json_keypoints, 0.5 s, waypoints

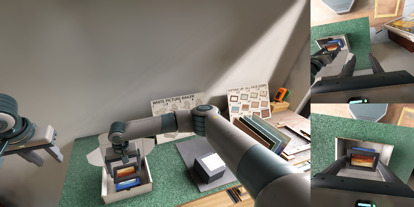R 578 -6 107, 0 -1 -100, 2 100 -1, 119. L 548 236 329, 26 0 -97, 1 100 0, 50. Base. Camera 142 -24 762, 81 -25 -53, -29 -96 0
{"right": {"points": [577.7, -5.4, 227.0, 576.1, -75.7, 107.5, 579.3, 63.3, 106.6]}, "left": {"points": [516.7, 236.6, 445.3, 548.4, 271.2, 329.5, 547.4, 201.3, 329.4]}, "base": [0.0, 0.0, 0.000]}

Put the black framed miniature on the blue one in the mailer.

{"right": {"points": [577.3, -5.6, 170.3, 576.0, -71.2, 50.6, 578.9, 58.8, 50.0]}, "left": {"points": [516.9, 236.6, 445.1, 548.6, 271.3, 329.3, 547.6, 201.4, 329.2]}}
